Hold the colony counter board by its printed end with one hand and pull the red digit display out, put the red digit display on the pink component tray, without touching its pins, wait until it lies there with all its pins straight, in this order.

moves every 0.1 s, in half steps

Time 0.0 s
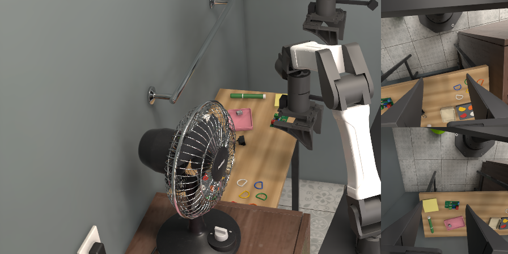C535 R590726663499600500456499410075 L560752583499600501454500411075

R500500500500500500487 L500500500500500500460
R493506504497506500500 L494506505501506502460
R482518507494516500500 L483514514507512505461
R468530509490528498500 L474522525509522508500
R459540511489536496500 L468530533513530510500
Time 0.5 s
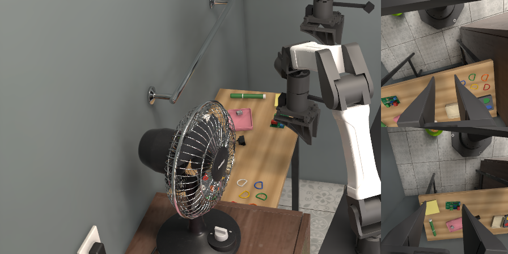C535 R588729663501600496448497415062 L558753586497600506447503415034

R454546511487540498500 L467534539516536510500
R452548509486542496500 L470534544521538509500
R452548509486544496500 L468532546523540509500
R451548510485544495500 L468534543522540507500
R452550509485544495500 L468534543521540509500
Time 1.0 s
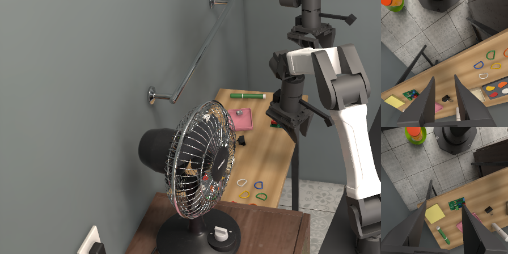C535 R579739664502599485425492435062 L552758596494597524425511434034

R451550510485544495500 L468534543521540509500
R452550509485544495500 L470532544522540510500
R451550510485544495500 L470532544522540510500
R452552512486544493500 L470534544522540510500
R452552512486542493500 L468534543521540509500
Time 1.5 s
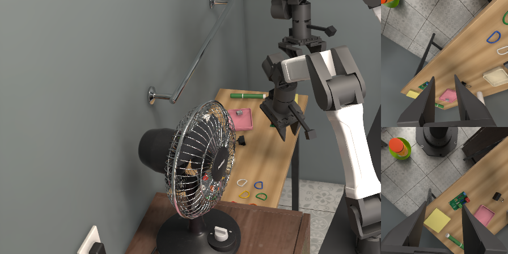C535 R570749666501597474408491462062 L545762606495591542409513461034

R451552510486542496500 L470534542521540509500
R451552510486544496500 L470534542519538510500
R452550509485544495500 L471530546522538510500
R454550511485544495500 L468526551523540512500
R454550511485544495500 L466522553526540512500
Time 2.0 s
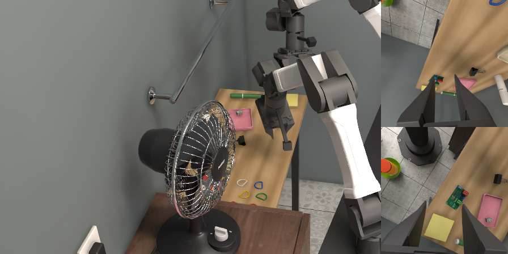C535 R561759667496594465401493493062 L539767616502583556401510490034

R454552511485544495500 L465524554526540512500
R452554512485542495500 L466526553526540512500
R452554512485542495500 L466532553526540512500
R454558511484544493500 L473546542521532509500
R457564508484544493500 L483564523512522505500
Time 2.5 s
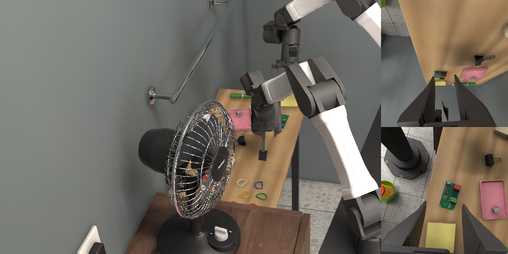C535 R552770668489590457403499524062 L533773625513573567402501517034

R463576506485540492500 L491560508
R471586503486532493500 L497540503
R483576499490522495500 L499522498500502500500
R495552497
R502526496495506497500
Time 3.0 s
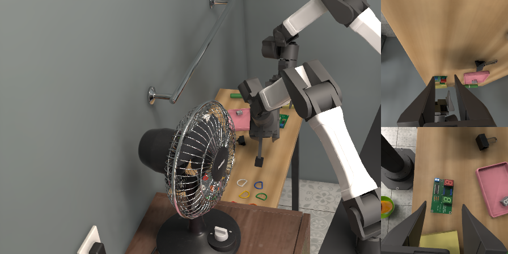C535 R547782669484588455408503540062 L532778626514572568402500520034

hold
hold
R506520495
R509534495
R510546494495504497500
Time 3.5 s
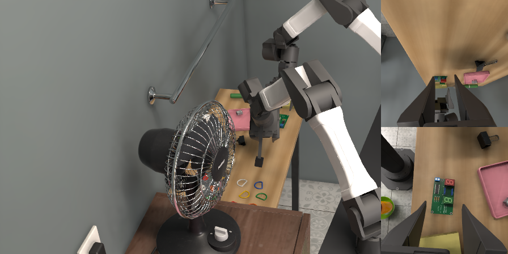C535 R548785669484587454408504540062 L532778626514572568402500520034

R510552494
R509546495
R505534496
R506526498
R509524498497502497500
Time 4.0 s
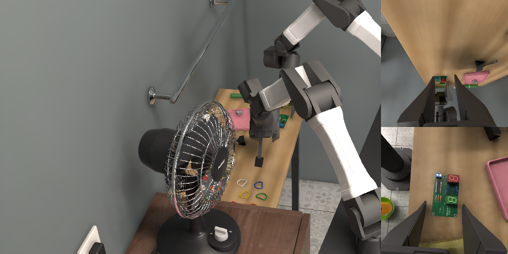C535 R548791669484587454409505541062 L532778626514572568402500520034

R509522498
hold
hold
R509518498497502497460
R509518498497502497460
R506518498500500497460
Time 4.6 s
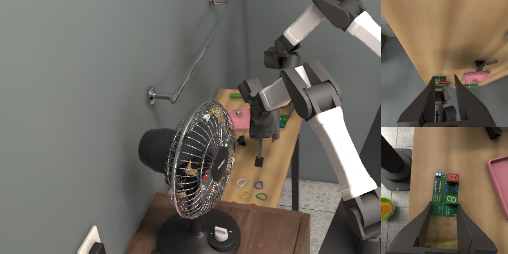C535 R549792669484587454409505541044 L532778626514572568402500520034

R506518498500500497490
R505512496500500497490
R497494481499498498490
R487478466498496501500
R477474449500490503500
R468476438502488506500
R461478436504486507500
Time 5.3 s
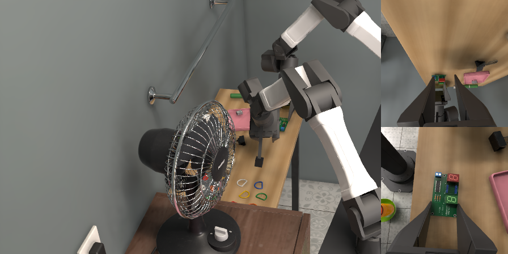C535 R547790661487587452407506536044 L532778626514572568402500520034

R464484433502486506500
R470492431500486503500
R475498431498486501500
R478504440498490501500
R485512455497492500500
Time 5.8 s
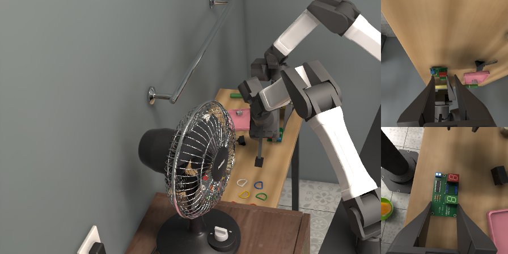C535 R541790648491587452404505526044 L532778626514572568402500520034

R496518477492496499500
R508526493486498499500
R514540504486496496500
R521550509492496494500
R521552509
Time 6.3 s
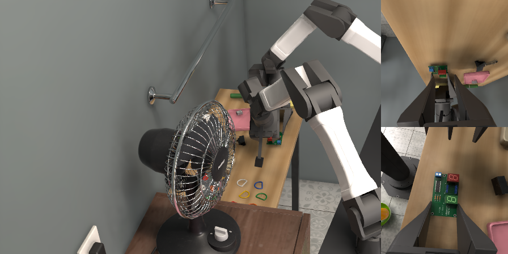C535 R541792646491583445403505523044 L532778626514572568402500520034

hold
R521552506505498490500
hold
R521552509
R521552509
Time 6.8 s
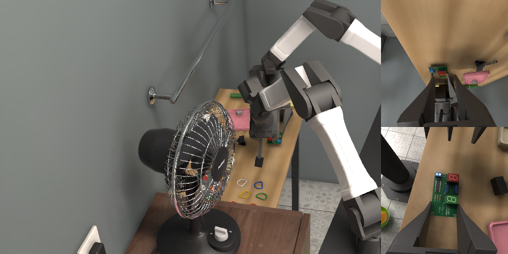C535 R541792646491581442403505523044 L532778626514572568402500520034

L503516497
L507514508493502501500
L510514521489504502500
L513512536485504505500
L520510548485506505500
